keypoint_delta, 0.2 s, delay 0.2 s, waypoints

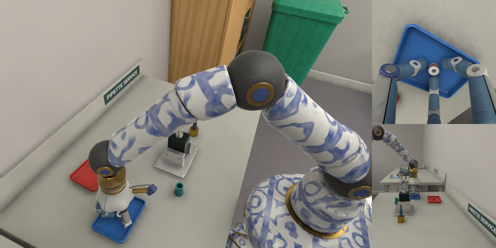R -130 654 307, 0 100 0, -38 0 -92, 30, tips 0 -23 146, 20 12 146, -19 11 146. Base. Camera 1433, 6 69 72, 100 -9 0

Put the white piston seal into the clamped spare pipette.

R500499500495501488505501512t500507500i495497500m505497500 B501500501
